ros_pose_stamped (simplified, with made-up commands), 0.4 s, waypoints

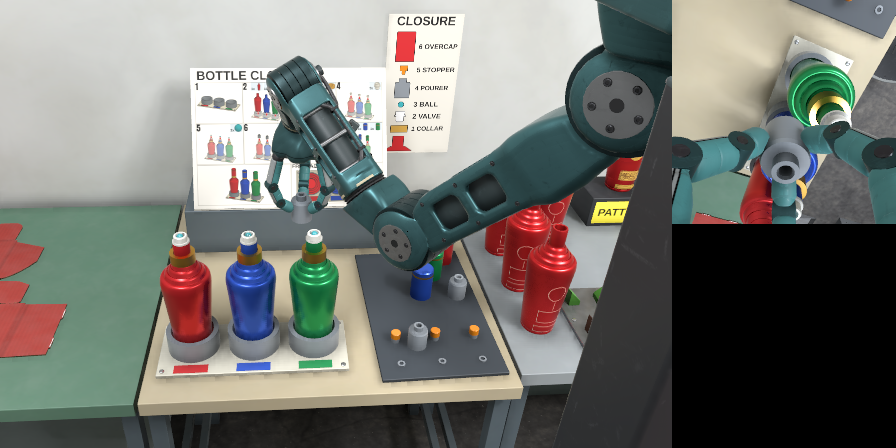R 504 255 284, 0 0 -100, -96 26 0, 27, tips 0 -21 151, 19 11 152, -20 11 151. Base. Camera -422 391 839, 82 -18 -54, -19 -98 2
pose: {position: {x: 0.5042, y: 0.2547, z: 0.2843}, orientation: {x: 0.607, y: -0.795, z: 0.000, w: 0.000}}
gripper: {position: 0.0270}
thumb: {thumb_x: 0.0000, thumb_y: -0.0206, thumb_z: 0.1512}
index: {index_x: 0.0193, index_y: 0.0112, index_z: 0.1515}
middle: {middle_x: -0.0195, middle_y: 0.0113, middle_z: 0.1515}
base: {forward: 0.0000, left: 0.0000, turn_left: 0.000}

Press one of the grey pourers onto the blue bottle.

pose: {position: {x: 0.4785, y: 0.3357, z: 0.2965}, orientation: {x: 0.612, y: -0.791, z: -0.002, w: -0.002}}
gripper: {position: 0.0256}
thumb: {thumb_x: 0.0000, thumb_y: 0.0141, thumb_z: 0.1285}
index: {index_x: -0.0216, index_y: -0.0128, index_z: 0.1148}
middle: {middle_x: 0.0215, middle_y: -0.0127, middle_z: 0.1155}
base: {forward: -0.0001, left: 0.0000, turn_left: 0.000}
